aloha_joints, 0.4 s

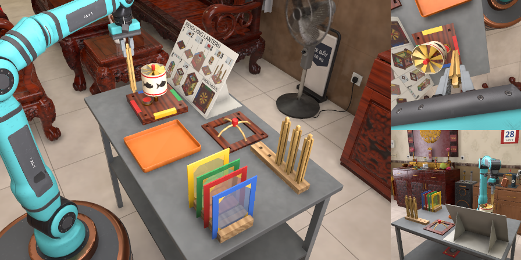R joints -11 -7 96 -1 90 -57, 578 101 277, 0 -1 -100, -93 37 -1, 20. Base. Camera -209 -936 918, 58 51 -63, 65 -76 -1
[-0.198, -0.115, 1.682, -0.011, 1.572, -0.991, 0.18, 0.000, 0.000, 0.000]

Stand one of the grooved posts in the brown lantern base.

[-0.283, -0.037, 1.691, -0.004, 1.490, -0.897, 0.08, 0.000, 0.000, 0.000]
